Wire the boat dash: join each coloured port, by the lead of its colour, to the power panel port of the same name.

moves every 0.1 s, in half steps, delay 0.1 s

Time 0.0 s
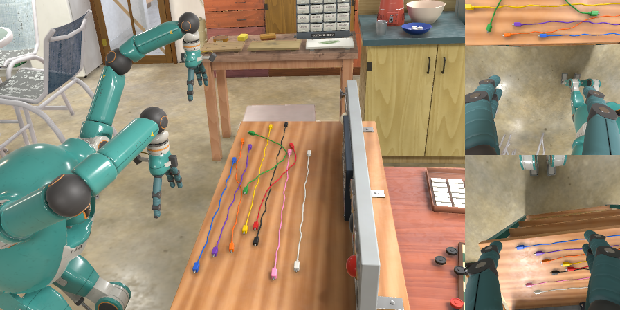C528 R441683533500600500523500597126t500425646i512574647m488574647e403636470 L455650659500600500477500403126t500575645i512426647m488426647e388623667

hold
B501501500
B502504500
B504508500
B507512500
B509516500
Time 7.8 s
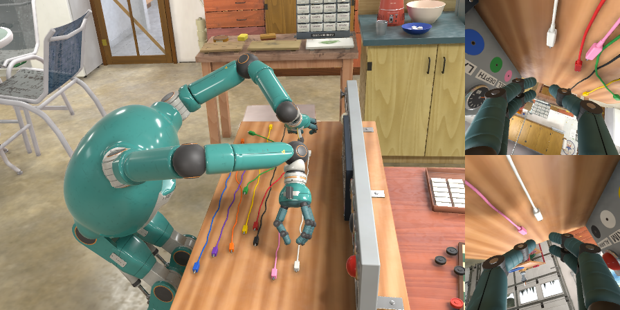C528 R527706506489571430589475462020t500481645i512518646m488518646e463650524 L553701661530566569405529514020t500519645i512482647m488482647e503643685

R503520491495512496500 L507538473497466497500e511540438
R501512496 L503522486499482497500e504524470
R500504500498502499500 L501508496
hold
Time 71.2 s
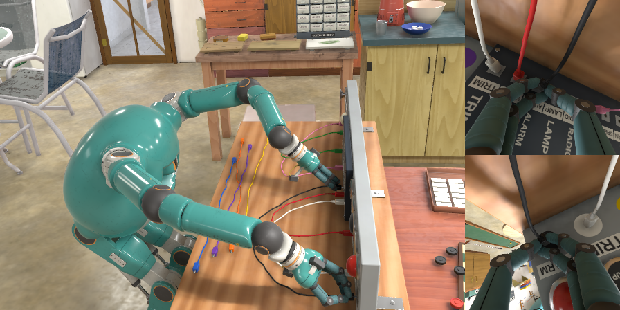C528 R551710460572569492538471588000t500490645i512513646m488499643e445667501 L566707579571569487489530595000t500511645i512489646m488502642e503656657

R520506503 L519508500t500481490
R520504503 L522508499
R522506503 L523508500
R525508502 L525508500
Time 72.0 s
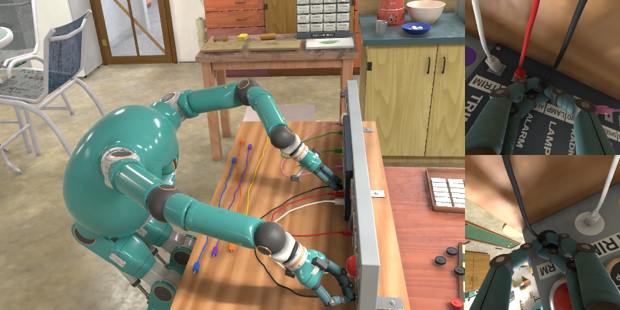C528 R552710459571570492538471588000t500491644i512512646m488497642e448668503 L567707578571569487489530595000t500510644i512488646m488504641e503657656

R525510507 L527512503
R527510507
R523510506 L528512505
R523508508 L528512505
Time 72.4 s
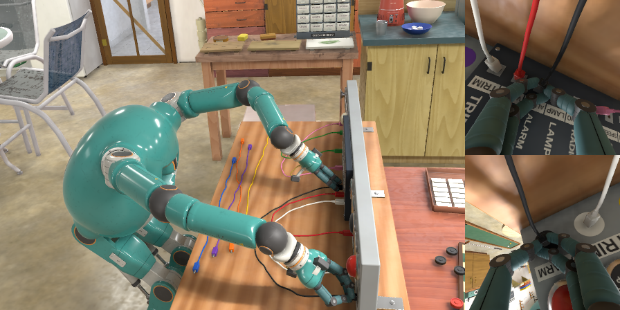C528 R553711460571570492538471588000t500491644i512513647m488497642e449668504 L567708578571569487489530595000t500510644i512488647m488504641e503657656

L530512506
R523508508
hold
L522510503
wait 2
R513502505t500510495i500490496m500497498 L514502503t500490496i500510497m500503499
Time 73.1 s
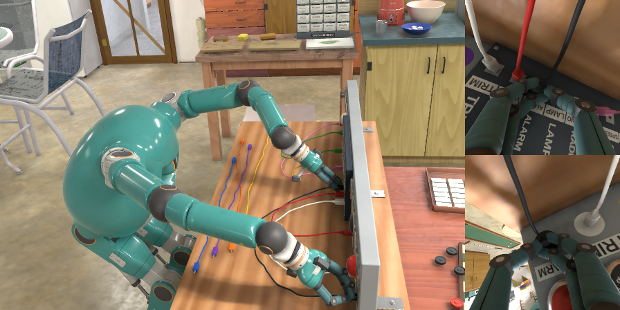C528 R553711460571570492538471588000t500491644i512513647m488497642e448668503 L568708579571569487489530595000t500509644i512488647m488504641e503657656

R504498501t500500499i500499500m500499500 L504496499t500501500i500501500m500501500
R497496501t500499500i500501500m500502500 L498494499t500501500i500499500m500498500e496488499
R493492502t500498500i500503500m500503500 L495492502t500502500i500497500m500497500e496486505
R490484505t500498500i500504500m500505500 L489484509t500503499i500496499m500495500e498482512
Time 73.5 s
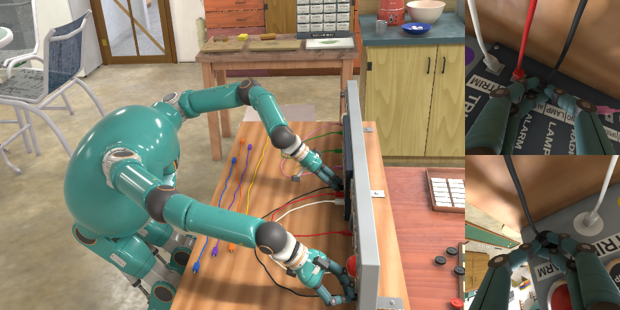C528 R553710460571570492538471588000t500489644i512514647m488497642e446667502 L568708579571569487489529595000t500512644i512487647m488503642e503656656

R483476507500502500500t500494500i500506500m500513502e475470492 L480476514500498500500t500506500i500495499m500487502
R468468519500512500500t500492501i500503500m500515504e448448484 L466468537500488500500t500505501i500496499m500485504
R456464531500524500500t500495501i500501500m500514504e427440479 L453466562500476500500t500504501i500498500m500486504
R449470544500530500500m500510503 L451470581500470500500t500502501m500490503
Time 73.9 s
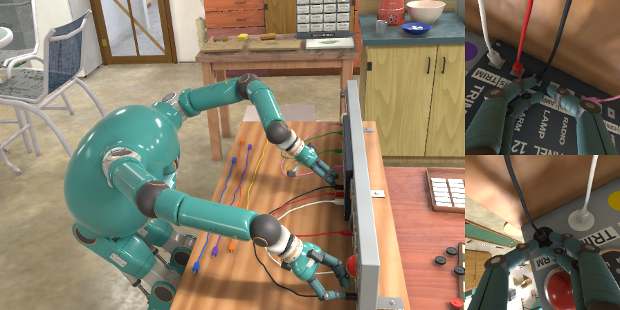C528 R549705462571569489541471586012t500483644i512519647m488507644e439660500 L563703583572569490485530594012t500516644i512482646m488493643e502651660

R450478553502530501500 L457480589502468501500t500502501i500501500
R452486562501530503500 L461488595502468501500m500496501
R451490564501532503500e459492490 L462492599500466500500e495472551
R452492566500534500500m500501500 L463496602500466500500e494476549
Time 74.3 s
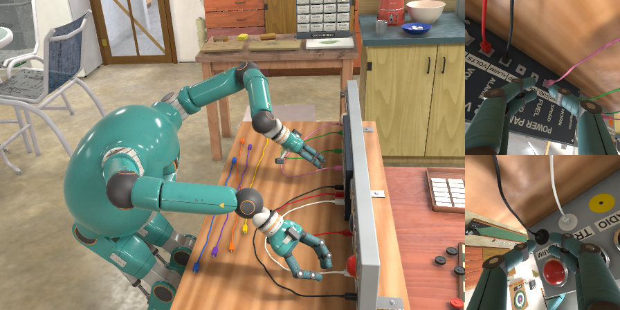C528 R538700473567569474559471575019t500481645i512519647m488517646e424651497 L554698602572569506465530589020t500519645i512481647m488483646e502643671

R455496565500534500500 L465498602502466501500e495482551
R458496568500534500500e498500499 L467500603502466501500e495488553
R458498568500534500500e509498503 L469500604502466501500e494488555
R458502568500534500500e518490508 L469502604501466503500e494492555
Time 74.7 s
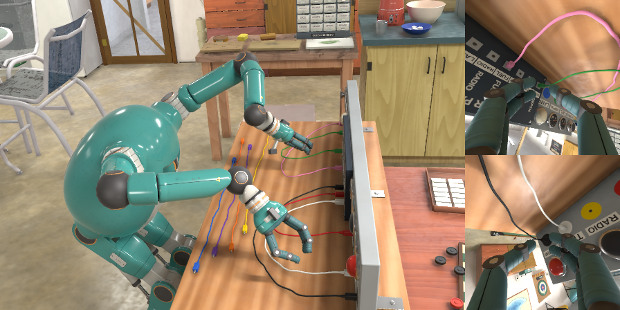C528 R527698487559569458576471559019t500481645i512519647m488518646e420651496 L546697624569569523444530577020t500519646i512482647m488482647e501639683

R460500569502532501500e529482514 L470500602500466500500e491494556
R459504571502532501500e536480519 L471502602500466500500e491500558
R460504569500534500500 L474504601502466501500e488500559
R460504569499534502500 L473504603502466501500e486502561
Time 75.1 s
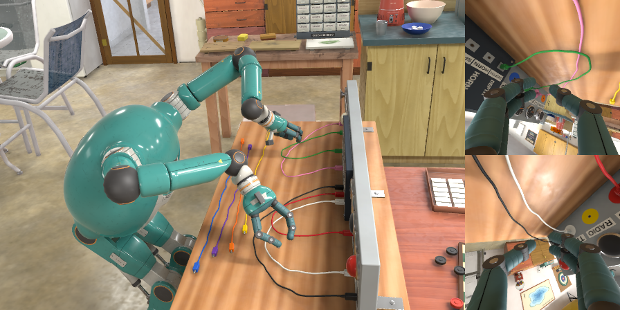C528 R518698502547569445588470538019t500481645i512519647m488518646e425648498 L539697647561569540426530561020t500519646i512482647m488482647e499637696

R462504569499532502500 L471504602502468501500e484506564
R461506571500532500500 L473506603502468501500e482508566
R462508569500534500500 L476508602500466500500e478510564
R463510570502534501500 L474510601500466500500
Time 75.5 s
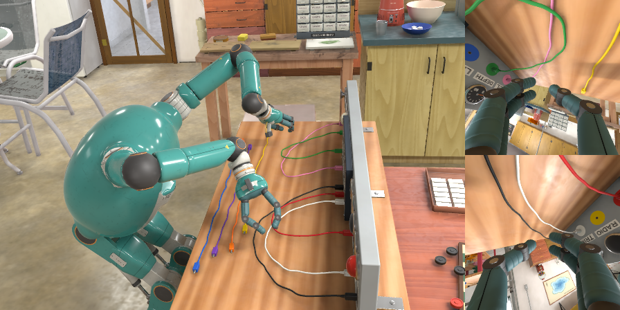C528 R509699517532568435594471516019t500481645i512519647m488518646e437643505 L533698670549569554414529541020t500519646i512482647m488482647e495638710

R463512570502532501500e558480554 L474510601500468500500
R464516568500532500500e557480557 L476512602502468501500
R464518568500534500500 L475516604502466501500
R467526567500534500500 L476522602500466500500
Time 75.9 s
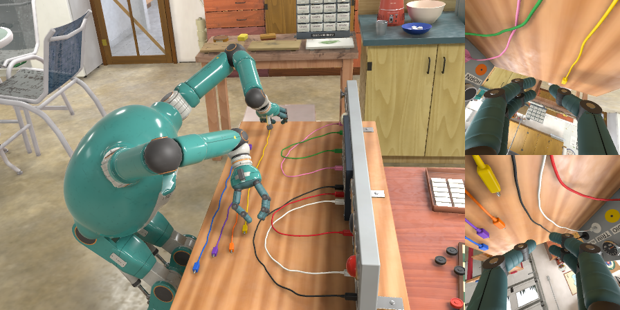C528 R500702532516568429595470493019t500481645i512518647m488518646e449639516 L528701693534569564406529518020t500519646i512482647m488482647e489642726

R468534563500534500500e550492564 L477528598500468500500
R475540549502530501500e541492560 L482536583502470501500
R485542533502526501500 L486544565502474501500
R493534514502516501500 L492534535500484500500
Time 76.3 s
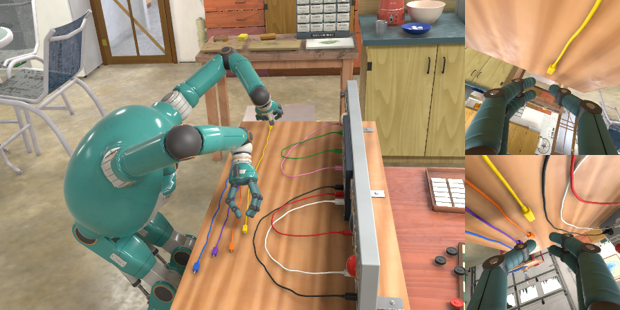C528 R493709545498568427591470470019t500481645i512518647m488518646e460638529 L523707715517569571404529495020t500519646i512482647m488482647e481649739

R499518504500506500500 L498516512
R500504500500502500500 L500504500500498500500
R500500500
L500500500
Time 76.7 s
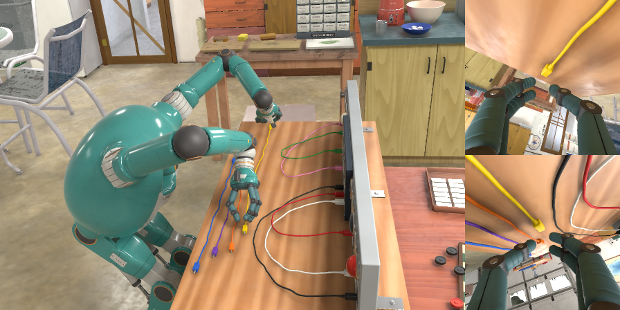C528 R492713547492568427588471463019t500481645i512519647m488518646e463640531 L522712719511569572405529487020t500519646i512482647m488482647e480651741

hold
hold
R500510500500498500500 L500510500
R499526502500494500500 L500526500
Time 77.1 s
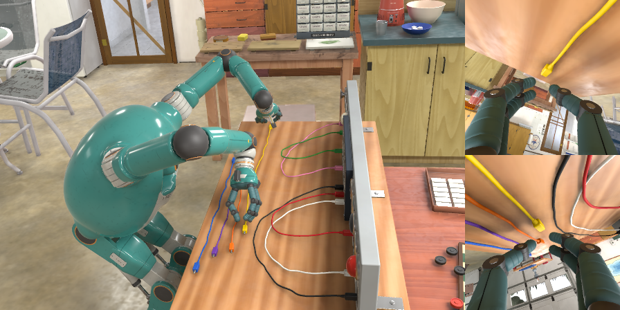C528 R492714547492568428588471463019t500481645i512519647m488518646e463640531 L522712720511569572405529487020t500519646i512482647m488482647e480651741

R499534502500494500500 L500534500
R502530501 L502530501
R500520500 L500520500
hold
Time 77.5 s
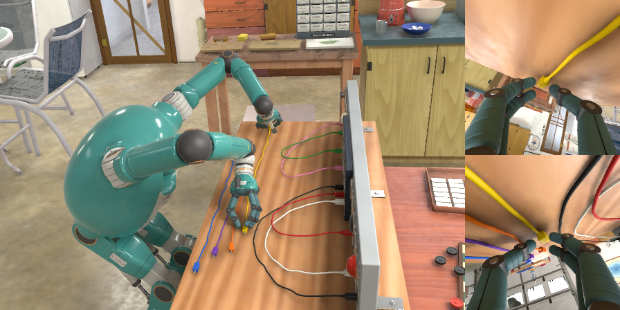C528 R492720548494568427589471465019t500481645i512519647m488518646e465643532 L522718720511569572405529487020t500519646i512482647m488482647e482653740

Rt500499501
hold
Rt500500501i500498500m500499500 Lt500499500i500501500m500502500
Rt500504501i500494500m500496501 L502502501t500495500i500505500m500505500
R503504499t500504500m500496500 L502504501
R503506499t500505500i500494500m500495500 L502506501t500496500i500505500m500505500
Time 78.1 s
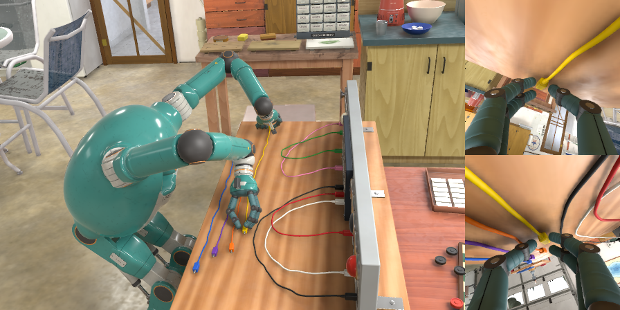C528 R492720548494568427589471465016t500483645i512517647m488517647e466643532 L522719720511569572405529487017t500517645i512483647m488484647e482653740

Rt500505500i500494500m500494500 L501504498t500496500i500505500m500505500
Rt500502501i500499500 Lt500496500i500502500m500505500
Rt500499500i500499499m500495500 Lt500501501i500500499m500505500
Rm500494500 L502504501t500502500m500505500
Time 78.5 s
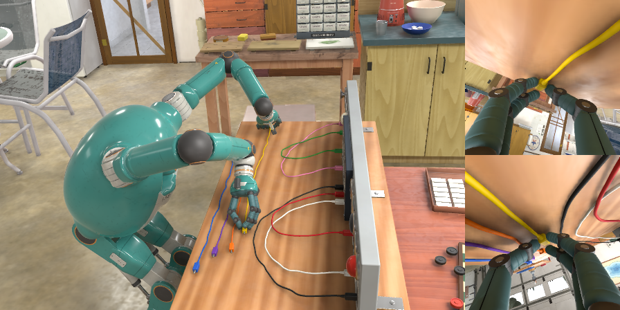C528 R492720548494568427589471465007t500488646i512514648m488511647e466644532 L521719720511569572405529487007t500512645i512486647m488489647e483653739

Rt500502499i500496498m500498499 Lm500505500
Rt500511496i500490497m500493497 Lt500493497i500507498m500504498
Rt500520491i500484494m500488493 Lt500484494i500513496m500510495
Rt500523488i500480492m500485492 Lt500476488i500518493m500516491
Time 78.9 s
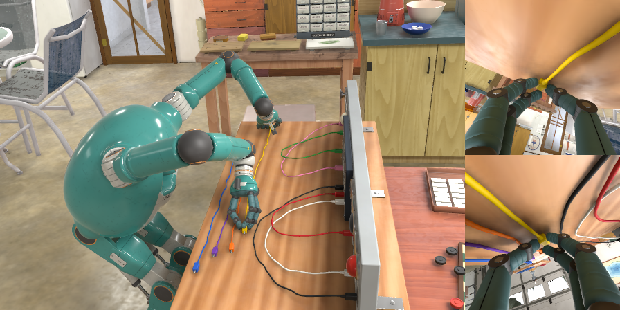C528 R492721548494568427589471465004t500488645i512513647m488507646e466644532 L522719720511568572405529487006t500513645i512486646m488493647e483653739

Ri500479491 Li500518492
Rt500518490i500477490 Li500520491m500510495
R501502498500498500500i500477489 Lt500482490m500507496
R501496498500496500500 L501496496500502500500i500522491
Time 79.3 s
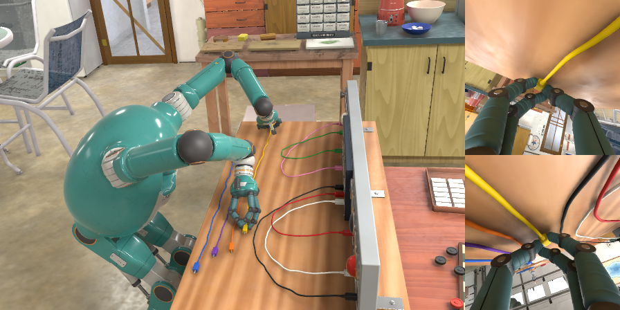C528 R492721548494568427589471465000t500492644i512514648m488499642e466644532 L522719720511569572405529487000t500508644i512485647m488501642e483653739

R503488497500492500500 L503482491500508500500e497488497
R507466492500482500500t500515492i500478490m500495497 L510452472500520500500t500485492i500520491m500505497e496478494
R511446487500472500500t500509496i500483493m500499500 L513428449500530500500t500491496i500516494m500501500e497470490
R520442479500466500500t500506498i500486494m500502501 L518428430500536500500t500495498i500513495m500498501
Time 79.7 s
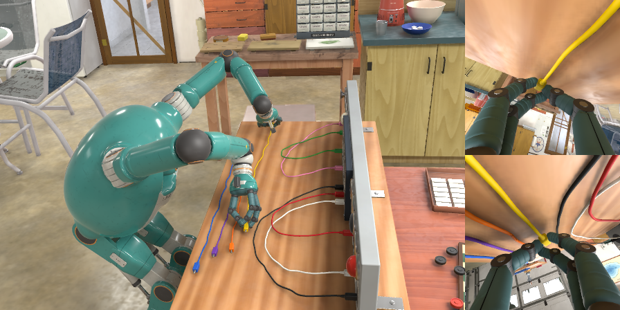C528 R493717547500568427592471472000t500492644i512514648m488499642e464641530 L523715717517569571405529494000t500508644i512485647m488501642e482651739

R526448473500464500500 L524444417500536500500
R534458467500466500500 L529460408500536500500
R540466463500466500500i500487495e456490462 L529472404500536500500
R544476458500464500500e455496459 L527482402500538500500
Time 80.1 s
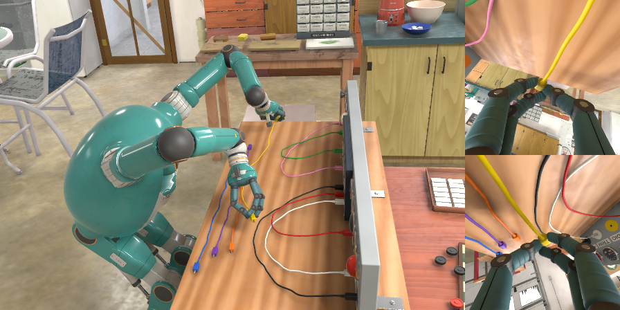C528 R499706541519569430595470497000t500491645i512514647m488501643e454636522 L528702699536569564407529520000t500509644i512485647m488499643e486644731

R546482457498464499500e458508456 L530488400500538500500
R547490455498466499500e462528451 L530494400500536500500
R549496455500466500500e462534451 L529498402499536502500
R549498455500464500500 L530498400498538499500
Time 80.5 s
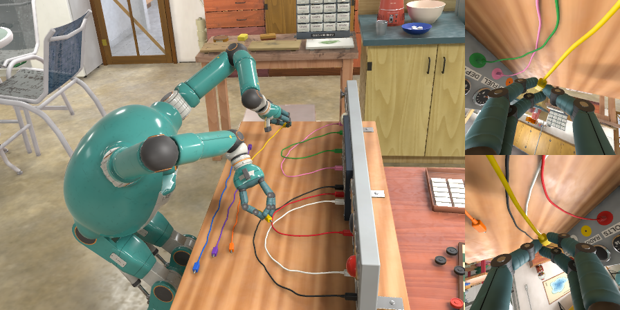C528 R509702532536568437593471522000t500491645i512514648m488501643e445638513 L534698677552568552416529546000t500509644i512486647m488499643e492640718

R549498455500464500500t500509496i500486494m500499500 L530498400498538499500e519492445
R549500455500466500500t500511495i500484493m500497499 L529500402500536500500t500492497i500514495m500501500e517492444
R549502455500466500500t500509496i500486494m500499500 L532500401500536500500t500494498i500513495e516496448
R549502455501464498500t500511495i500484493m500498499 L532502401500538500500e514502452
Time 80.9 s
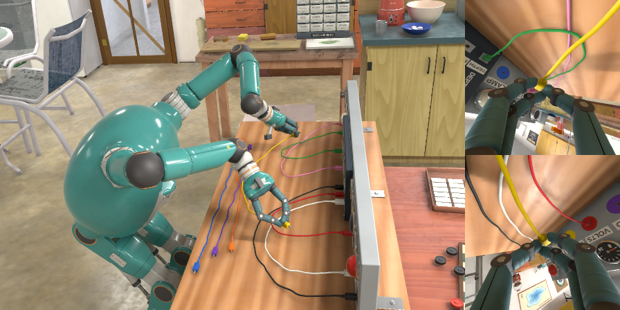C528 R521701523551569449584471545000t500491645i512514647m488501643e436644504 L541698654564568535432529567000t500509645i512486647m488499643e497638705

R549502455501464498500t500513494i500482492m500496498 L532502401498538499500t500492496i500513494e514504454
R551504456500464500500t500515492i500480491m500495497 L532504401498538499500t500489495i500515494m500503499e513508456
R552506459500464500500t500517491i500479490m500493496 L534506402498538499500t500487494i500517493m500504498e512510458
R550512458500464500500t500519490i500477489m500492496 L535510402499538502500t500485493i500518492m500506497
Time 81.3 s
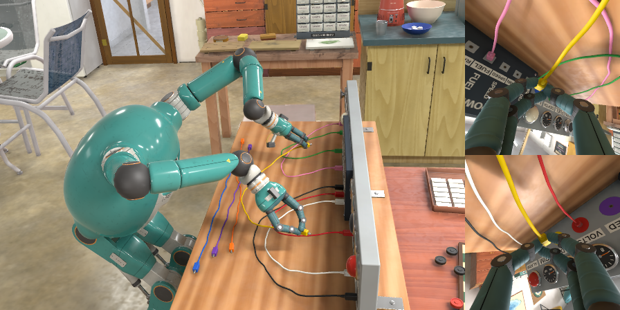C528 R532702513563569464569471566000t500491645i512514647m488499643e430648500 L548698632571568516453529583000t500509645i512486647m488500643e500639694

R552514461499464497500t500518490 L535510402499536502500t500483491i500520490m500507496
R551522462501464498500 L538520407498536499500t500482490i500522489m500508495
R549528468500466500500i500476488 L540530414498536499500e513528462
R539530479498474499500 L536536438498528499500t500482490i500523489
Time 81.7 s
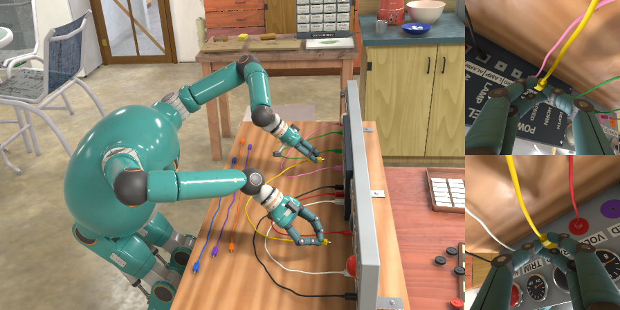C528 R543706505570569482550470582000t500492644i512514647m488498642e430651498 L556701610573569496478529593000t500508644i512486647m488502642e503644684

R525526488499484497500t500513494i500480491m500497499 L527534465498518499500
R512516496t500507498i500485494m500502501 L515522486
R504508499500498500500t500506498m500502501 L505508498500502500500t500487494i500519492m500503499
L502502501t500494497i500514494m500499501
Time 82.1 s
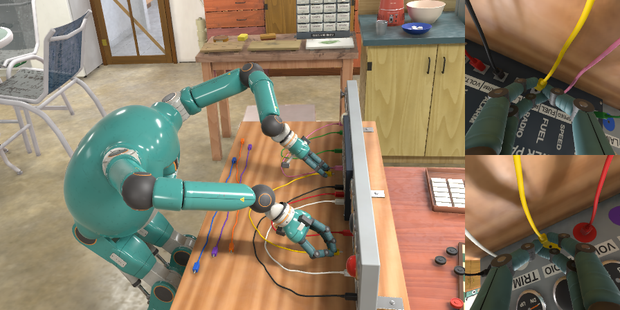C528 R549711502573568492538470587000t500491645i512514647m488499643e434654499 L562708600571568485491530595000t500508644i512486647m488502642e505649680

Rt500508496i500486494 Lt500494498m500498501
hold
hold
R510496497e512490508 L510500501
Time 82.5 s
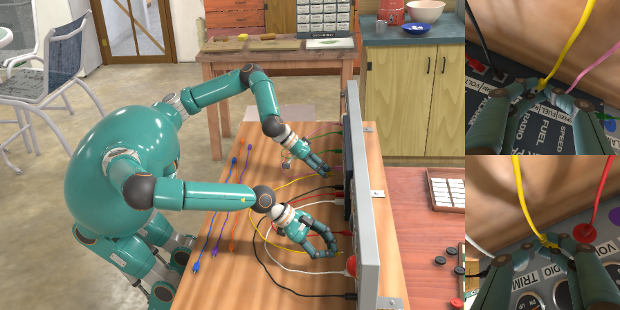C528 R550712502573568492538470588000t500491645i512514647m488500643e434655499 L562708600571568485492530595000t500510645i512486646m488500643e505649679

R521492494499502502500e521490513 L521500501
R525492494 L525500500
R523498495501502503500 L523500500
R520498496 L520500496
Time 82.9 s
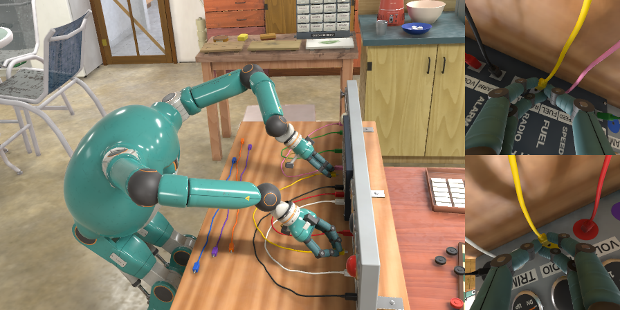C528 R553711501572569491539471587000t500491645i512514647m488500643e438654501 L566708600571568485491530595000t500510645i512487646m488500643e506650679

R516498497500502500500 L516500497
R513500498 L511502498
R509502499 L509502499
R509502499 L511502499t500490496i500513495m500501500
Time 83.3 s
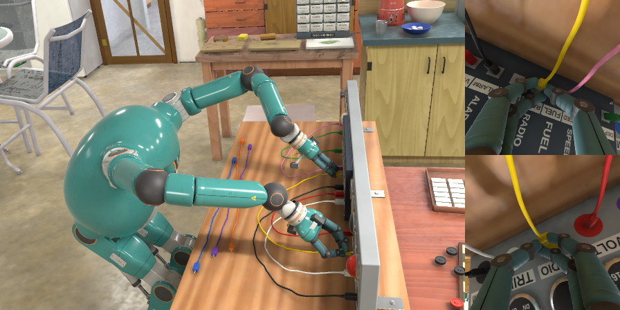C528 R557710500571569490540471587000t500491645i512514647m488500643e442654503 L569708600571569485491530595000t500510645i512487646m488500643e506651678

R511502499t500510496i500484494m500499500 L513502500t500488495i500515494m500503499
R513502500t500513495i500483493m500497499 L515502499t500486493i500516493m500504498
R515504499t500515493i500481492m500495497 L519504500t500484492i500518492m500506497
R517504499t500517492i500480491m500494497 L522506499t500482491i500520492m500507497
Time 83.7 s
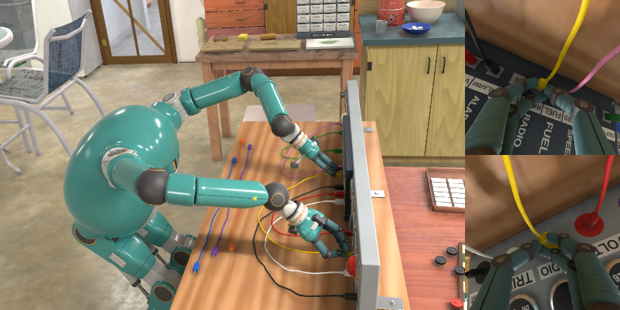C528 R557710500571570490540471587000t500491645i512513647m488500643e443655503 L569708600571569485492530595000t500510645i512487646m488501643e506652678

R520506498t500519490i500478490m500493496 L523506500t500480490i500521491m500508496
R522508499t500520490i500477489m500493496 L526508498t500478488i500519493m500507496
R522506499 L528508499
R524506498t500519490 L530510500
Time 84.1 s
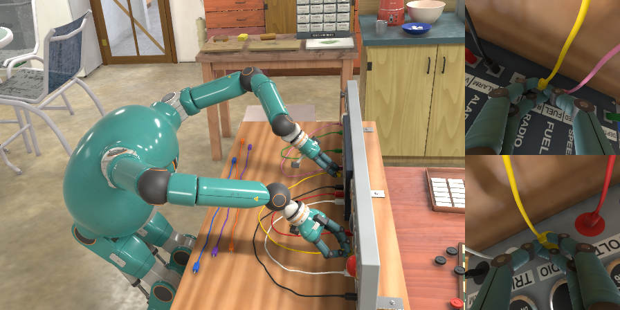C528 R558711500571570490540471587000t500491645i512513647m488498642e444655504 L570708599571569485492529595000t500509645i512487646m488503642e506652677

R526508498t500521489i500479492 L528510499
R528508499 L532510500
R530508500 L532512500
hold
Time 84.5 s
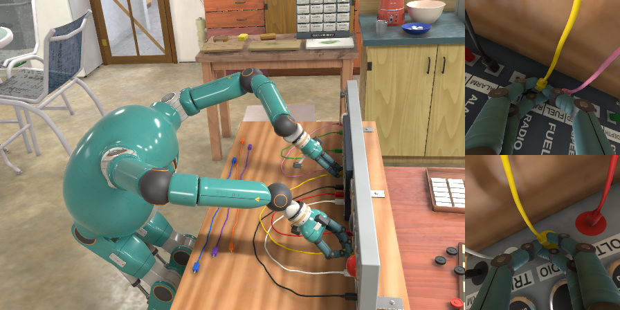C528 R559711499571570491540471587000t500492644i512513647m488497642e445656504 L572708599571569485492530595000t500508644i512486646m488503642e506653677

L527510501500498500500
hold
hold
R513504500t500516492i500484494m500496498 L515506501t500485492i500515494m500505497
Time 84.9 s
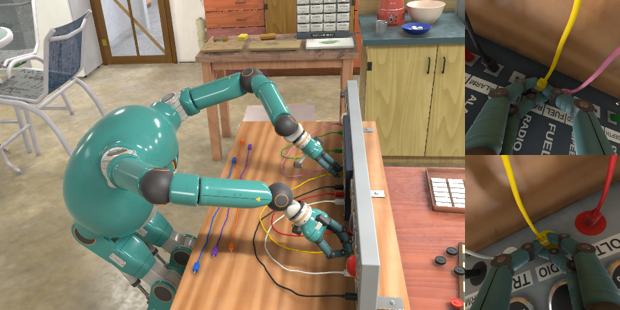C528 R559711499571570491540471587000t500492644i512513647m488497642e446656505 L572708599571569484492530595000t500508644i512486646m488503642e506653677

R504498501t500505497i500494498m500498499 L504500499t500495498i500505498m500502499
R499496502t500499500i500501500m500501500 L499498502t500501500i500499500m500499500
R495494502t500498500i500502500m500502500 L495494502t500502500i500498500m500498500e497490503
R489486502t500498500i500503500m500504500 L488486504t500503500i500497500m500497500e494482504
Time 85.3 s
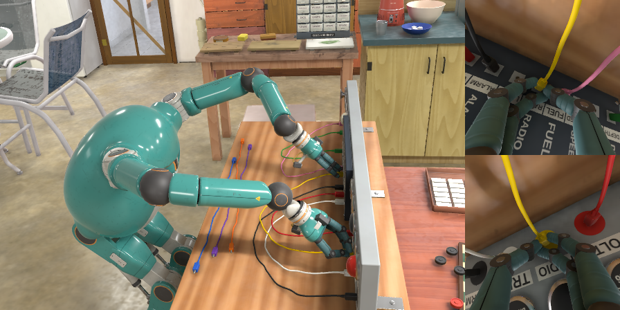C528 R559710500571570491540471587000t500490645i512514647m488498642e444655504 L571708599571569485492529595000t500509644i512485647m488502642e506652677

R480476504500502500500t500497499i500504499m500505500 L478476509500496500500t500504500i500497500m500495501
R461466510500514500500t500493500i500506499m500514503 L459466522500484500500t500506501i500495500m500485503
R444462515500528500500i500502500m500515504 L444464534500472500500t500506501i500497500m500485504
R435466516500534500500t500495501m500513504e458468492 L436468544501466498500t500505501i500501500m500487503
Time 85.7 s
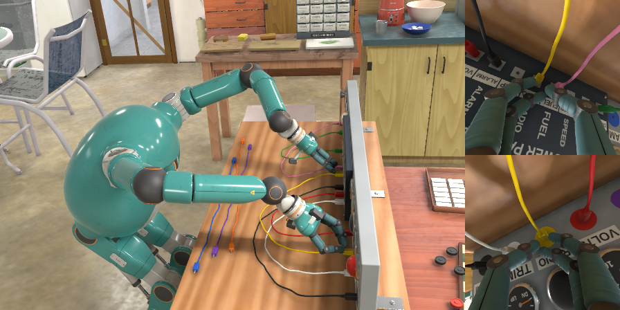C528 R554706501571569487544471585007t500486644i512518647m488503642e439652502 L566703602572569489487530595008t500513644i512481647m488497643e505648679

R431476517499536502500i500498500m500508502e464474494 L438478551501464498500m500492502
R428484518499538502500e469488492 L439486555502462501500t500502500m500495501
R430488518500538500500m500503501e474502489 L441490556502462501500
R430492520500536500500 L440494558500462500500t500501500
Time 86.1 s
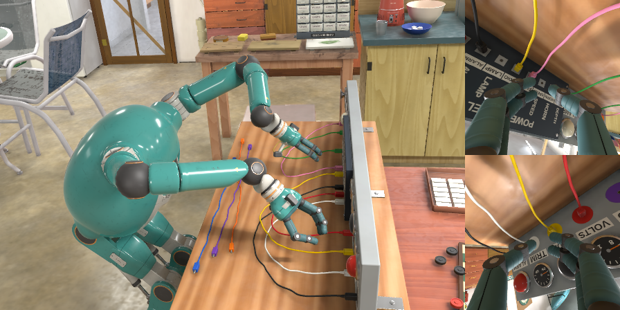C528 R539699504565569469565471571018t500482645i512519647m488516646e430647500 L552698613572568508463530588018t500518645i512481647m488484646e502641681

R430496520500536500500 L441498560500462500500e489480507
R429498522500536500500 L444498559502464501500e490480505
R429502522502536501500 L443500561502464501500e494488506
R430502520502536501500e501484509 L443502561500462500500e494490511
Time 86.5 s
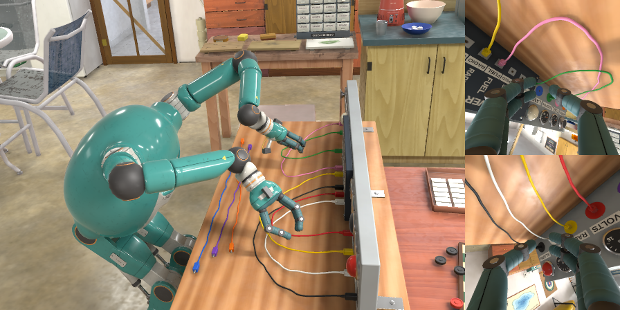C528 R523698508555569452581471551019t500481645i512518647m488518647e427647499 L539697626568568527440530574020t500519645i512482647m488483646e500637682

R430504520499538502500e507482511 L445502562500462500500
R429504522499538502500e511486510 L447502562502464501500
R429508522499536502500e514490509 L447504562502464501500
R432508521500536500500e515488511 L447506562500462500500
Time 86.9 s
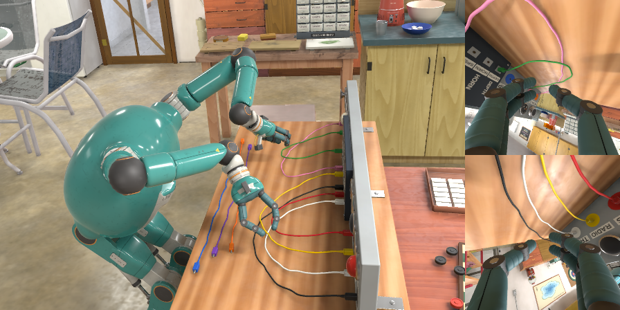C528 R507698513540569439592471527019t500481645i512518647m488518647e428644501 L527698640558569544422530555020t500519645i512482647m488482646e498635685

R432508521502536501500 L448506560500462500500
R432510521501536503500 L447508562502464501500e495494521
R432514519499536502500 L449512563502464501500e487482521
R434518520500536500500 L450514561500464500500e488486523
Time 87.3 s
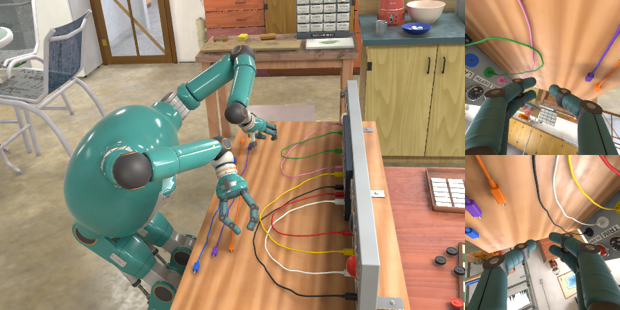C528 R492700517522569431596471501019t500481645i512518647m488518647e431642503 L515699654543569559410530532020t500519645i512482647m488482646e498634690

R434522520500538500500 L450518561500464500500e494498530
R439530519500538500500 L452526560500464500500e500508532
R445540517499536502500 L455534557500464500500e502514530
R460544512499532502500 L466540543499468502500
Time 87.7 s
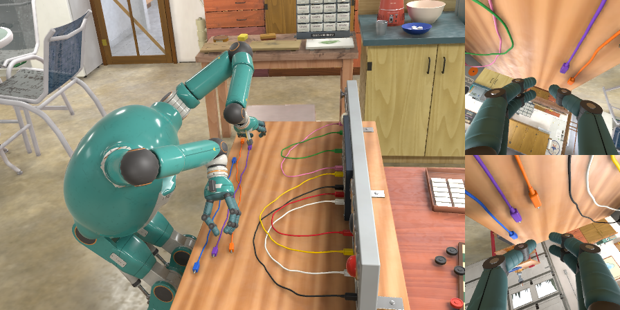C528 R477705521503568427592470475019t500481645i512518647m488518647e435641505 L504704668526569568405530506020t500519645i512482647m488482646e496633696

R478544507500526500500 L480542527501474503500
R490530503502516501500 L491528514502484501500
L497512503
R500500500
